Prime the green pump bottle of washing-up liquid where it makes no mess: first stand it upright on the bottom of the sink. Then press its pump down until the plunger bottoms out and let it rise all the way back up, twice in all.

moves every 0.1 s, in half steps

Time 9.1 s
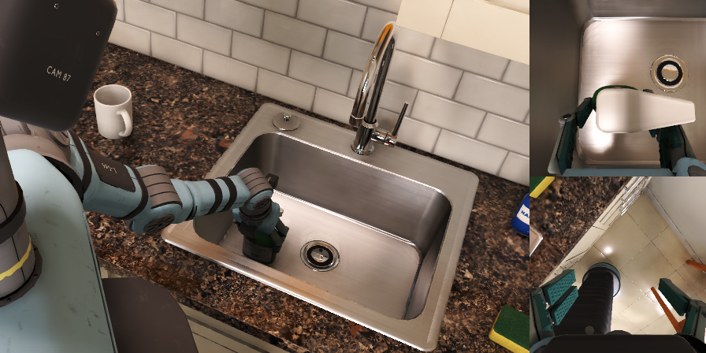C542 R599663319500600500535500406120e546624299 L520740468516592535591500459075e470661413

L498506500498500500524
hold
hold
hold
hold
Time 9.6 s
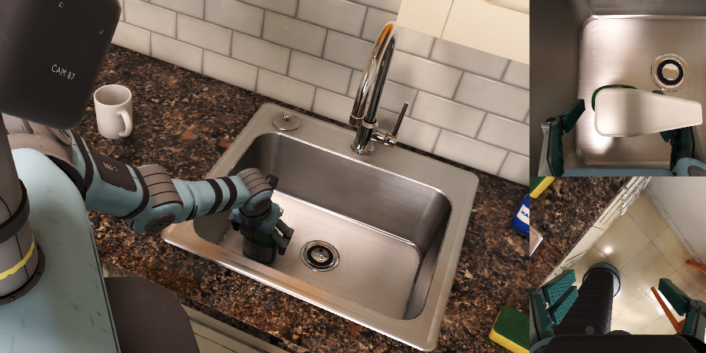C542 R599663319500600500535500406120e546624299 L520741468516593534591500458100e470661413

hold
L498496500
L500476500
L500450500
L501424504
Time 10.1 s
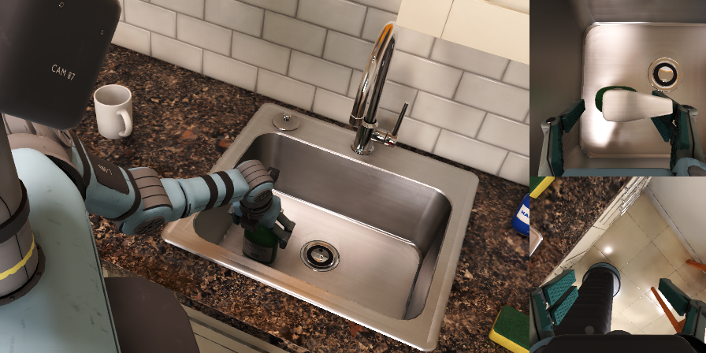C542 R599663319500600500535500406120e546624299 L520733467516593534591500459100e466663413

L500406510
L503404517
L507412523
L507430523
L505450519
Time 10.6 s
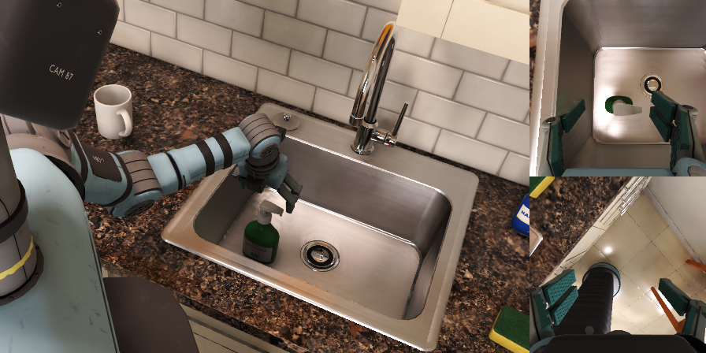C542 R599663319500600500535500406120e546624299 L521711472516593534591499458100e462660419

L502472510
hold
L500498500
hold
L500500500500500500460
L500500500500500500460
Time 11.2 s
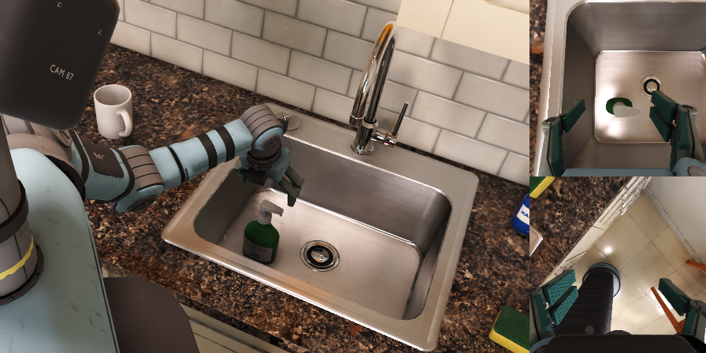C542 R599663319500600500535500406120e546624299 L522709473516593534591500459098e462658420

L500500500500500500460
L500500500500500500460
L500498500500500500460
L498498500500500500460
L498500500500500500466
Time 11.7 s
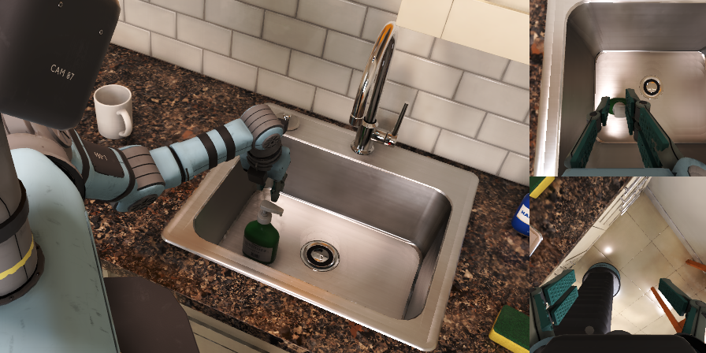C542 R599663319500600500535500406120e546624299 L522709473516593534591500459015e462658420

hold
L500502500
L500514500
L500530500
L500536500
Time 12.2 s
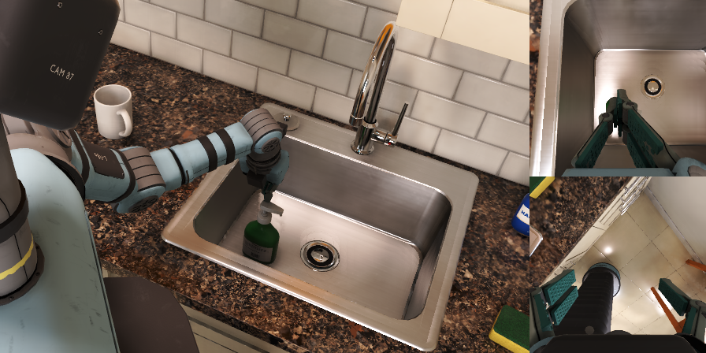C542 R599663319500600500535500406120e546624299 L521712473516593534591500459000e463659420

L500532500
L500530498
L500530500
L500526500
L503504505500500500510
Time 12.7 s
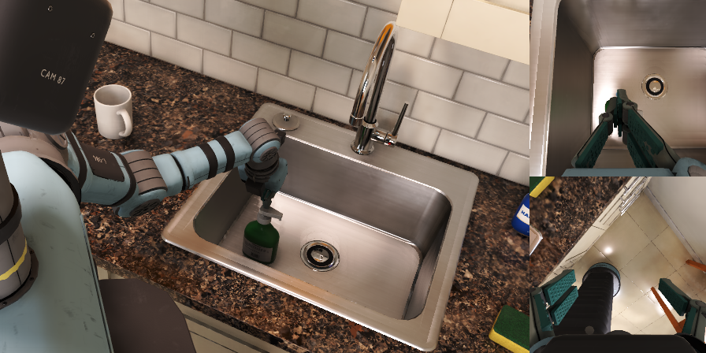C542 R599662318500600500535500406120e546624299 L521716473516592534591499459000e464659419

L503504505500500500505
hold
hold
hold
L500508502
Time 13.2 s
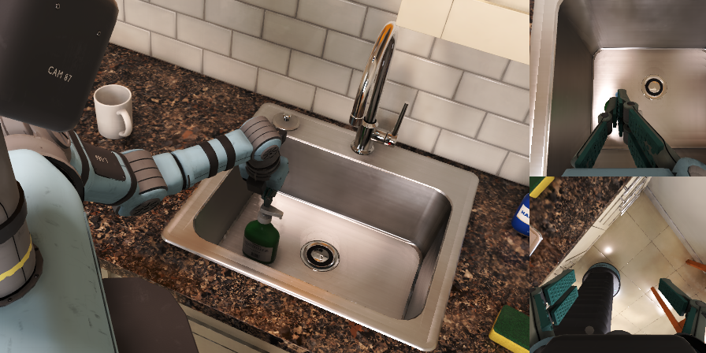C542 R599663318500600500535500406120e546624299 L522715473516592534591499458000e464659419

L500508502
L500506502
hold
L500504502
hold
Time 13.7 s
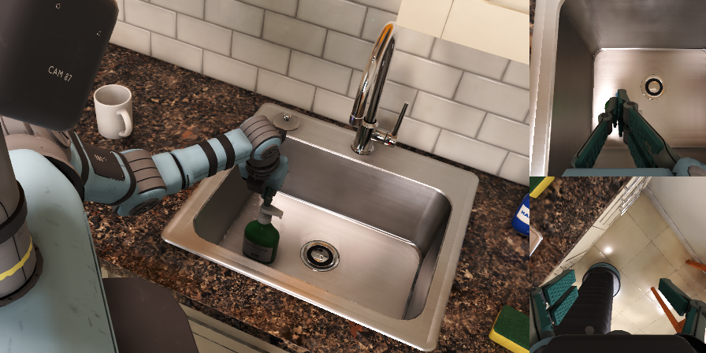C542 R599663319500600500535500406120e546624299 L522714473516592534591499458000e463659419

L500502502
L500502502
L500502500
L500502500
L500506502
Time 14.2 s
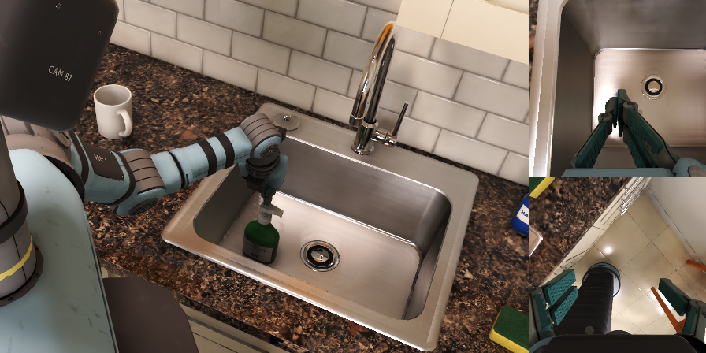C542 R599663319500600500535500406120e546624299 L522714473516593534591499459000e463659419

L500514502
L500518500
L500520500
L500520500
hold
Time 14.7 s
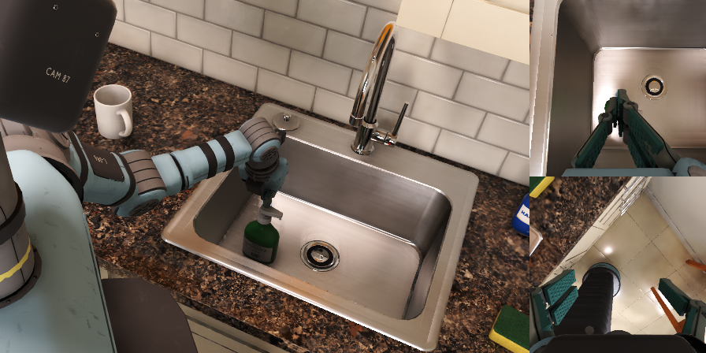C542 R599663318500600500535500406120e546624299 L522716473516592535591499458000e463659419

L500514502
L500512502498500502500
hold
hold
hold
